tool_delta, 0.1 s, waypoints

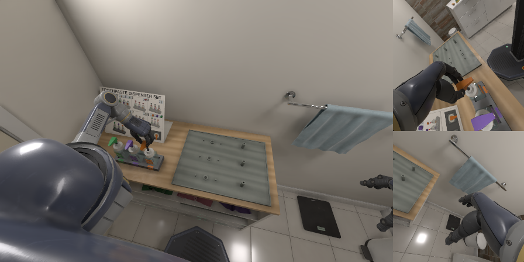R 490 437 105, 0 100 0, 36 0 93, 96, tips 15 -12 123, 21 106 124, 4 106 125, -13 107 122, -28 104 102. L -245 569 401, -1 100 -5, -97 0 22, 17, tips 15 -30 124, 24 -62 125, 6 -61 125, -10 -43 56, -22 -42 50. Base. Head 26 50. Camera 772, 0 77 64, 100 0 0

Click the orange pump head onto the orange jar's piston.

R500500500501500500500 L499499504497501502486t502480493i498512496m500510496r500500500l500500500 B500500500 E501500
